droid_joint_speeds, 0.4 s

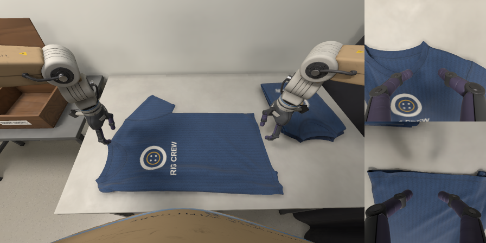R joints 95 40 -115 88 -68 4 -42, 419 -334 86, 0 0 -100, -100 -1 0, 45, tips 0 -31 146, 0 31 147. L joints 96 34 -117 95 -66 3 -30, 403 283 85, -1 0 -100, 100 1 -1, 45, tips 0 31 146, 0 -30 147. Torso joints 545. Base. Head 0 54. Camera 93 0 604, 58 0 -81, 0 -100 0

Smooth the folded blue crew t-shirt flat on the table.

[-0.06, -0.26, -0.04, -0.57, 0.04, 0.19, -0.26, 0.64, 0.000, 0.000, 0.000, 0.000, 0.000, 0.000, -0.06, -0.20, -0.03, -0.47, 0.04, 0.16, -0.23, 0.65, 0.000, 0.000, 0.000, 0.000, 0.000, 0.000, 0.000, 0.000, 0.000, 0.000, 0.00, 0.00]
